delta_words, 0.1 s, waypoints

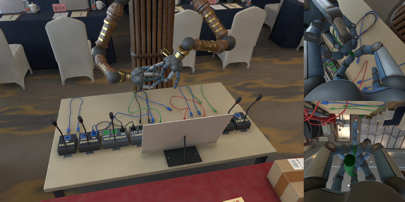R 41 762 1280, 97 12 20, -7 -68 73, 30, tips 0 -26 177, 24 0 176, 0 24 176, -24 0 176. L 63 785 1285, -56 82 -11, -20 0 98, 4, tips 0 12 161, 116 0 177, 1 -12 161, -116 0 177. Base. Camera 965, 0 60 80, 100 0 0

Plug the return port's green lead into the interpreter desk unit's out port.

R right 6 down 4 tipaway 0 close 2t500500500i500500501m500500501r500500501 L right 0 tipaway 1 close 4t500485488i500500500m499523481r500500500 B500500501
